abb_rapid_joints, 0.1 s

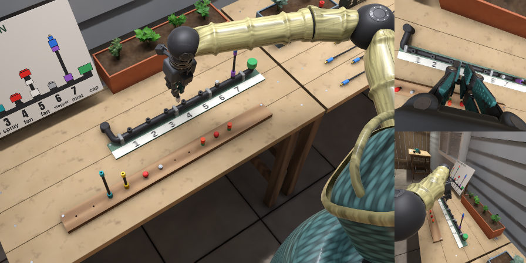R joints 102 26 83 99 87 80 -114, 783 38 167, 26 4 -97, 13 -99 0, 11. Torso joints 565. Camera -13 351 1159, 51 -25 -82, -44 -90 0
MoveAbsJ [102.2,25.9,83.0,99.2,86.9,80.3,-113.5], vmax, fine, tool0;
g_MoveTo 11.2;
Set_torso [565.3];

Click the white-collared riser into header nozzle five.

MoveAbsJ [102.2,29.9,83.0,98.7,87.1,80.2,-118.0], vmax, fine, tool0;
g_MoveTo 0.0;
Set_torso [564.1];
